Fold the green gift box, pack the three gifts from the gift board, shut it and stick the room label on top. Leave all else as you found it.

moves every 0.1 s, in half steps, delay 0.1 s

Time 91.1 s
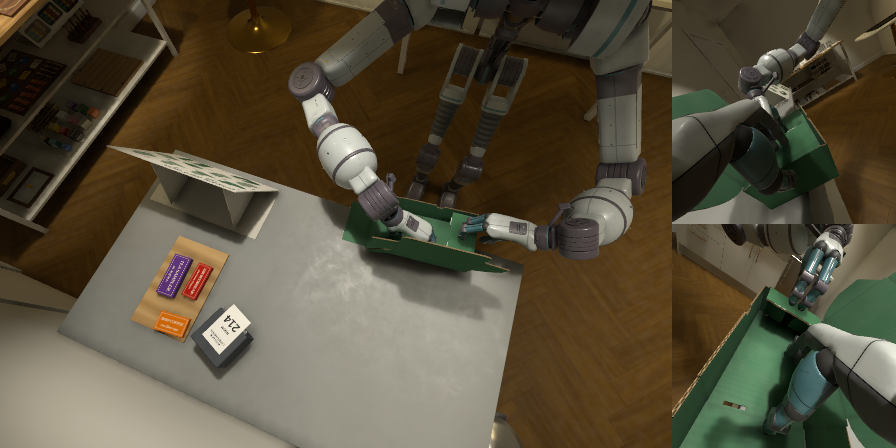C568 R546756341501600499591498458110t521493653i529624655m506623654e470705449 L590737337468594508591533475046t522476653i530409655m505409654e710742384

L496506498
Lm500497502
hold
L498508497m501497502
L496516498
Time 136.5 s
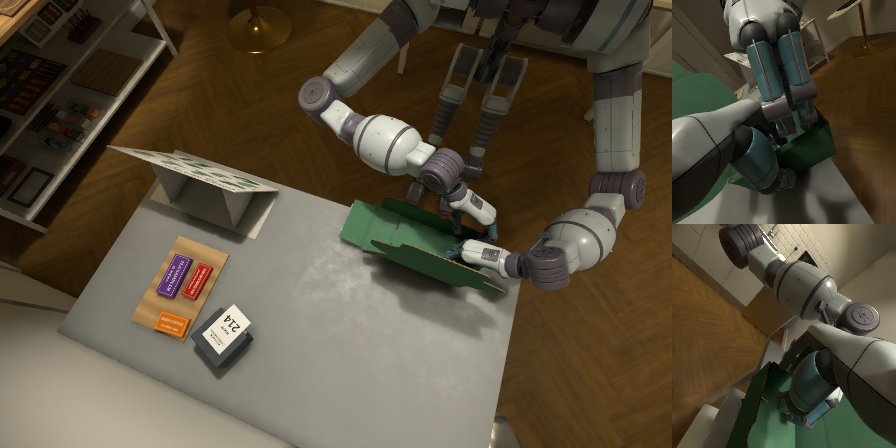C568 R585737339502596472589486457041t521528653i530591655m506589654e478708437 L582751322485599506591516462031t520474653i530423654m506422654e696734370

Ri502503502
Ri502502501
Ri502501501
R498532497t500502500i501498500m500498500
R488498503t500505500i500497500m500495500e494476490
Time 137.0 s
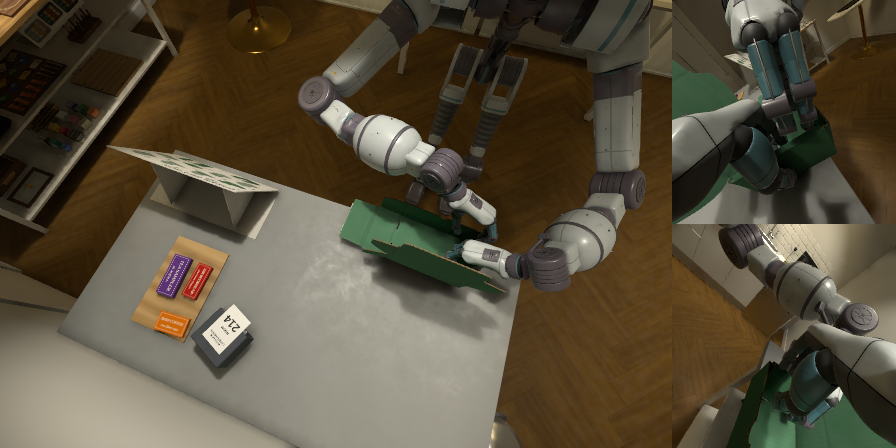C568 R585737339502596472589486457041t521528653i530591655m506589654e478708437 L582751322485599506591516462030t520474653i530423654m506422654e696734370

R473462509m500492500
R444450515t500504500i500498499m500495500 L498510497500500496500
R414462523t500504500m500495500 L497510502499500494500
R394486526505500497500 L496512505497500495500t503476494i499519493
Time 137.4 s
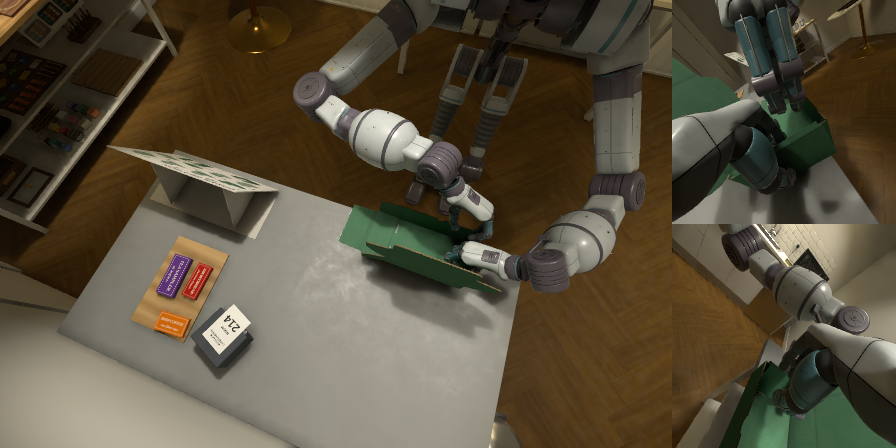C568 R576730342498597474590490457031t522533653i530588655m506581654e471700442 L582751321488599505591513462029t520472652i530422655m506422655e696733369

R389496522509500492500t500503500 L494512506497500495500
R388504515512500486500i500498500 L495514503498500492500
R390506514515500482500t501510498i500492499m500496499e466484572 L495514503498500492500
R387508514517500481500t500501500i500498500m500499500e472484566 L497514502500500496500
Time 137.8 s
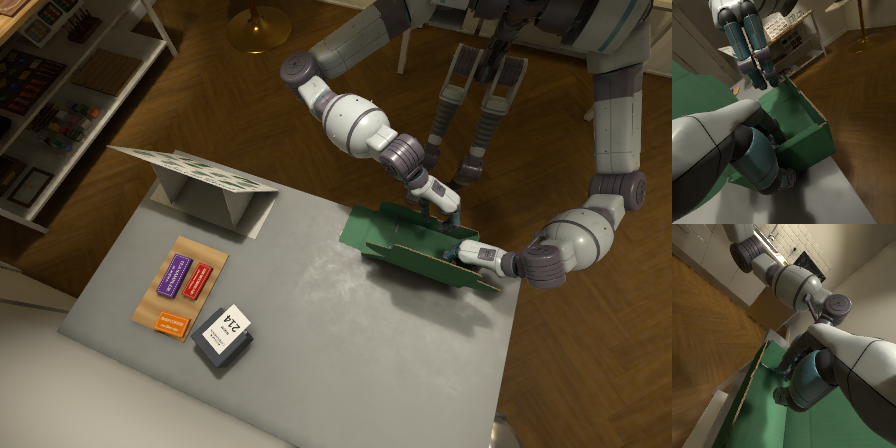C568 R554729347506598480589486457025t522537653i530587654m506579654e462696459 L582751321492600503592508462029t520473653i530424654m506423654e695732368

R386508512515500482500i500497500
R387510507510500482500i500497501 Lt503473494i499516495m500508497
R387516502505500481500m500501500
R386520493498500478500i500496500
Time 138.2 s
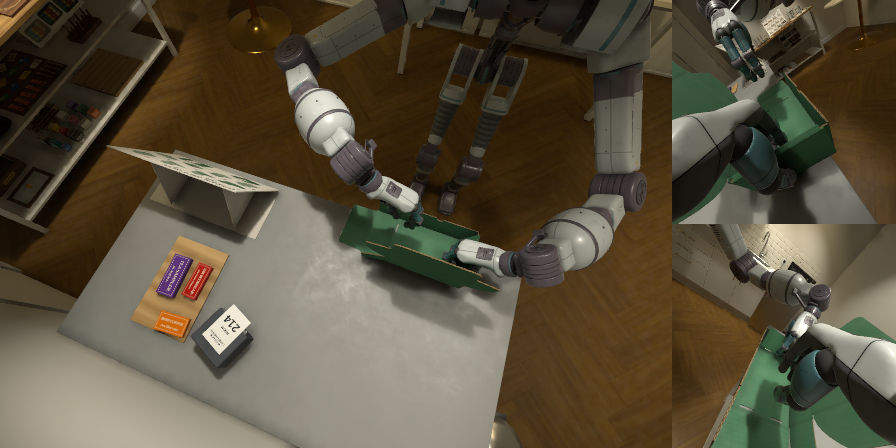C568 R531730350519597488587477455021t522538653i530582655m506577654e459696470 L581751321493600502592507462029t520473653i530424654m506423654e695732368

R387524486494500478500i500497500e500516531
R392526478490500480500e504520514
R397526468490500480500e511526491 L498514501
R414526442496494481500e527530440
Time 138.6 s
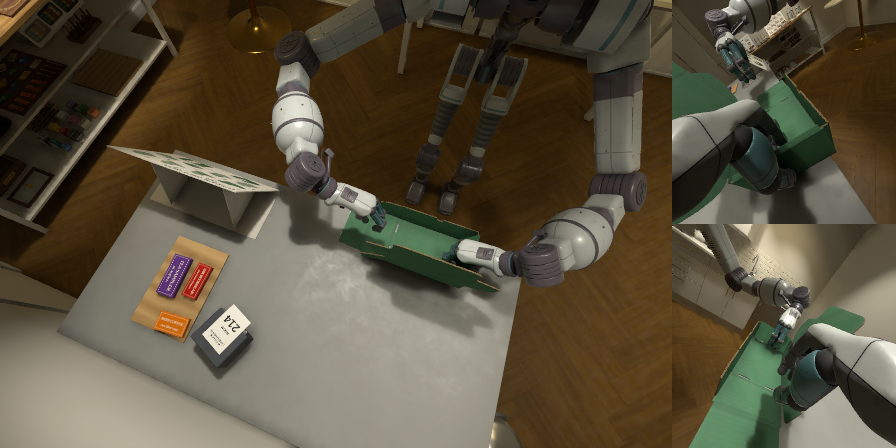C568 R508733347535592482582461457020t522538653i530578655m506578654e460701474 L581751321493600502592507462029t520474653i530424654m506423654e695732368

R436524417501486483500e542524387
R468524400502482485500e557518357
R498526399501482483500e568514352
R540524418497482479500e570520379
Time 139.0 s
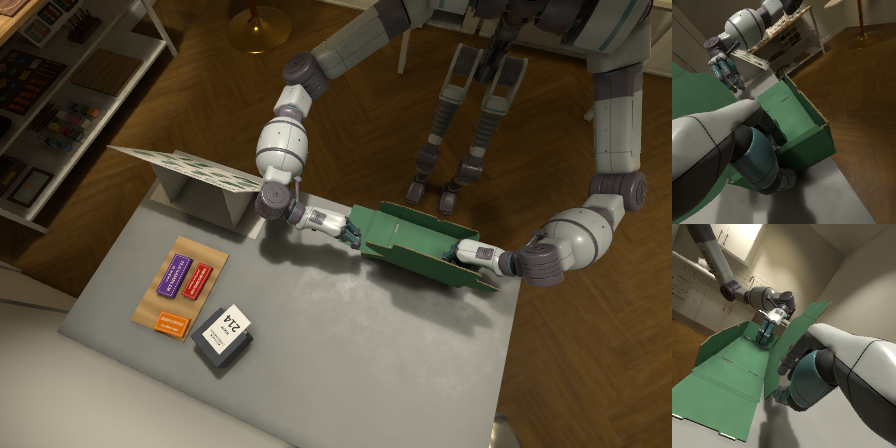C568 R497737330549586485579449466020t522537653i530578655m506578654e471705447 L581751321494600502592507462029t520474653i530424654m506424654e695731368

R574526440494484474500e568532411
R592528452492486470500e567538430
R595524457490486471500
R599518459492490479500
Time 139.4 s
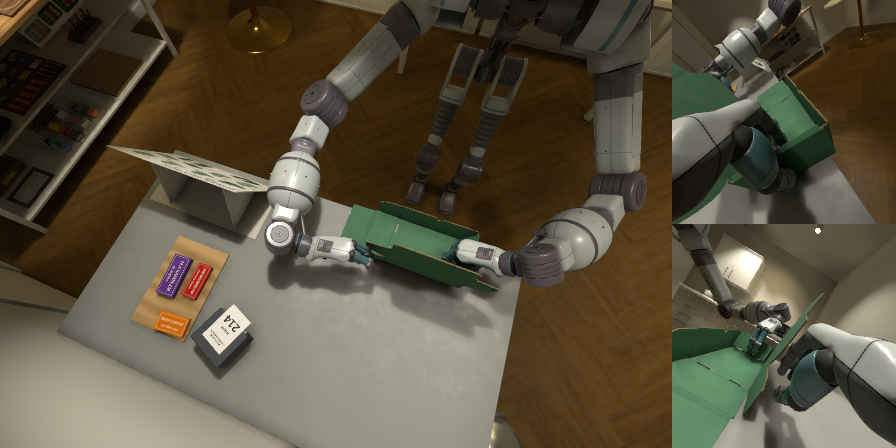C568 R513742318568573487569431478020t522537653i530578655m506578654e485712431 L581751321494600502592507462029t520473653i530424654m506424654e695732368

R601514466497494488500
R594508479e528524488
R581502491499500498500e511520507
R554500505e498518520
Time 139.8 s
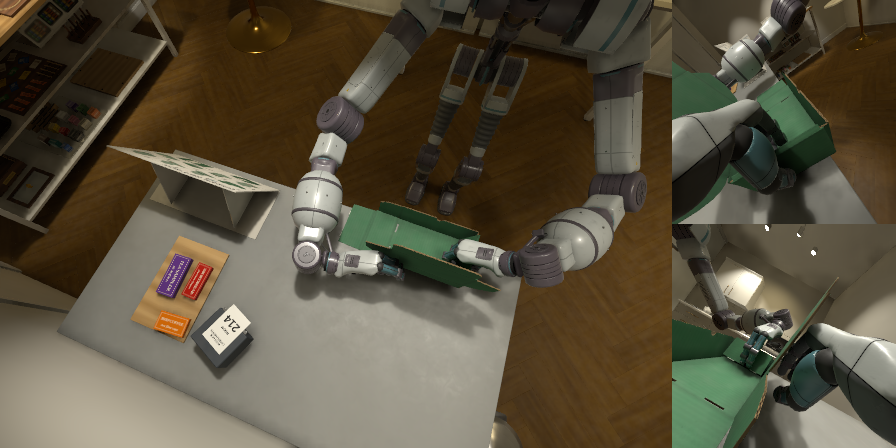C568 R534743312574567489565426483020t522537653i530578655m506578654e493718427 L581751321494600503592507462029t520473653i530424654m506424654e695731368

R529502518
R514502524
R512502523
R509504515i501503500 Lt507474494
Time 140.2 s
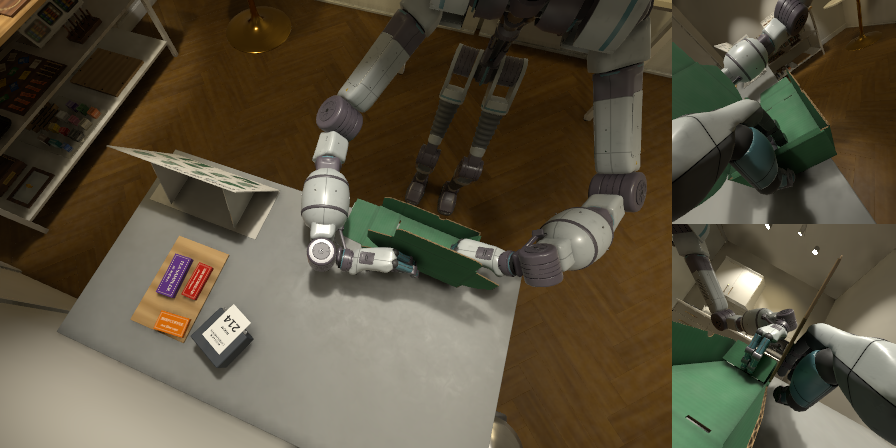C568 R539743316574566488564425483019t522537653i529575654m506578654e490721432 L581751322494600503592507461028t517473653i530426654m506423654e695731368

Ri501504500
Ri501506501
hold
Ri501507502
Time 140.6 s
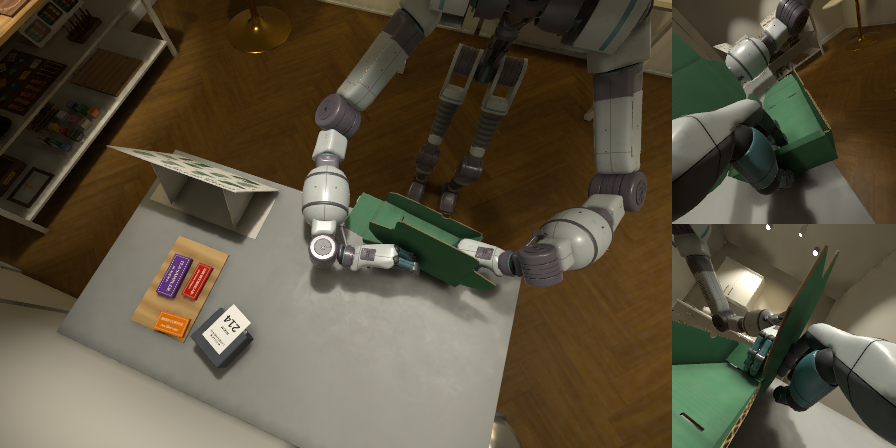C568 R540743317574566488564425483019t522537653i530576654m506578654e490721433 L581751322494600503592507461027t517472653i530426654m506423654e695731368

Lt509474494i500513495m499510496
Ri501507502
Ri501507502
Lt507480496i499509496m500507497
Ri501507501 L501514497t502493499i500503499m500502499
L501516497t499500500i500499500m501500500
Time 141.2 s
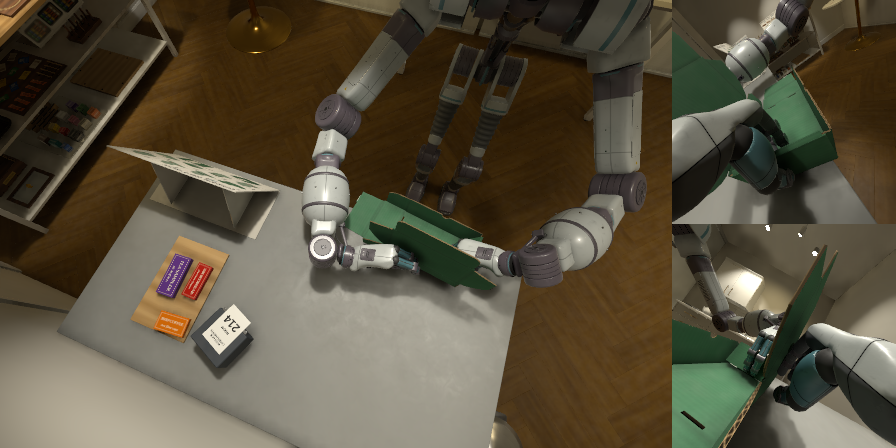C568 R540743317574566488564425483020t522537653i530577655m506578654e490721433 L581751322494600503592507461028t518473653i531426653m505422654e695731368

L501516497t500501500m501500500
L501516497t504492500i499499500
L502512499t506480498i499506499m500504499
Ri499500500 Lt506471494i499513496m500508498
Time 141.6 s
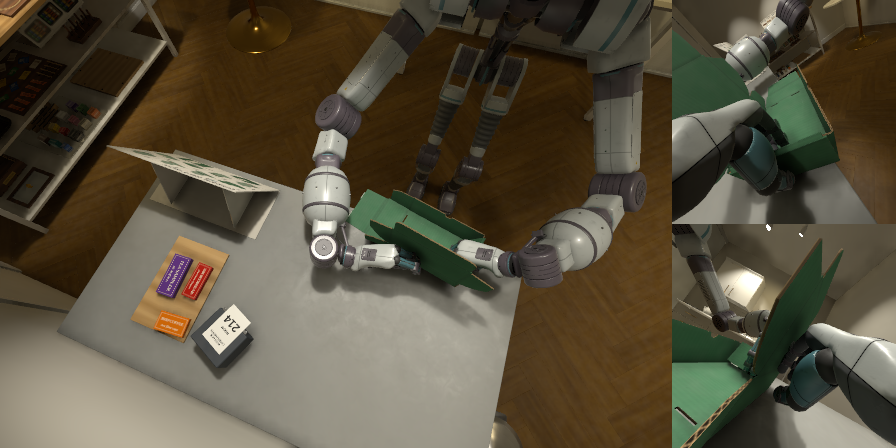C568 R540743317574566488564425483022t522537653i531583655m506578654e490721433 L582752321494600503592507461032t518475653i530424654m506420654e695732368

Ri499499500 Lt506470492i499516494m500510496
Ri500498500
Ri500498500 Lt505473493m500510496
Ri500497500
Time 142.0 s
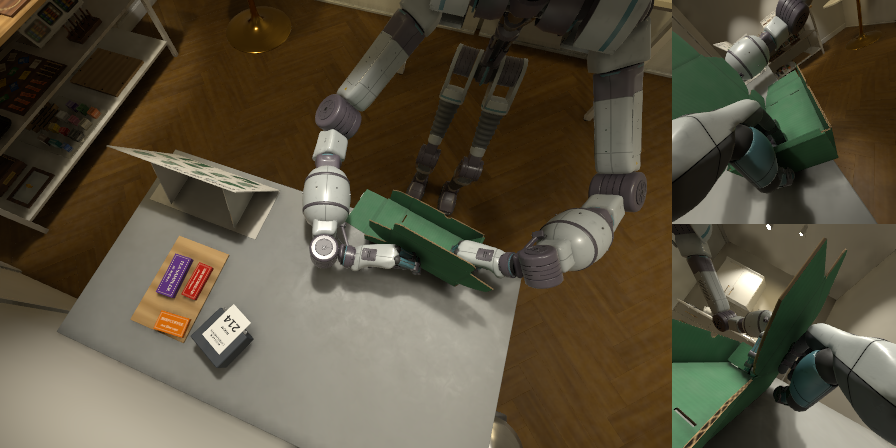C568 R540743317574566488564425483021t522537653i530581655m506578654e490721433 L582753321494600502592507461026t518470653i530426654m506421654e695732368

hold
Ri500498500
hold
Ri500499499
Lt504480495i500511496m500508497
Lt501493499i500504499m500503499
L500506500t500501500i500499500m500499500
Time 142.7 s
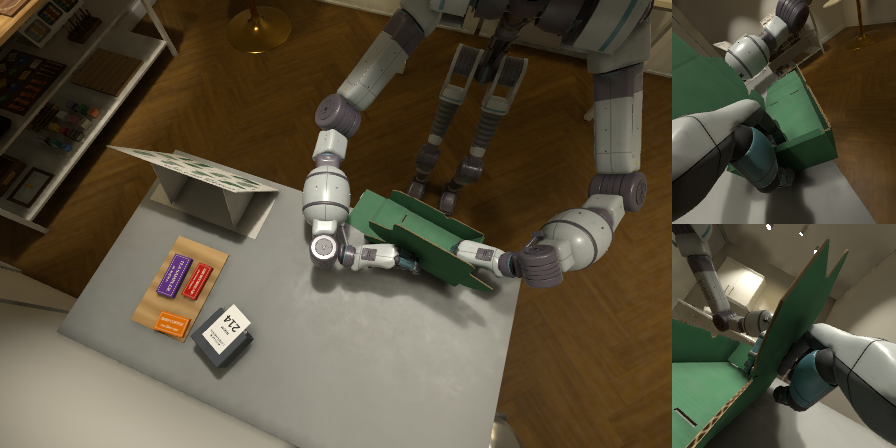C568 R540743317574566488564425483020t522537653i530578654m506578654e490721433 L582753321494600502592507461027t518471653i530426654m506421654e695732368

hold
L501508497t504493500i499501500m500501500
Lt505482497i499508498m500505499
L502506499t505473493i499515495m501509497
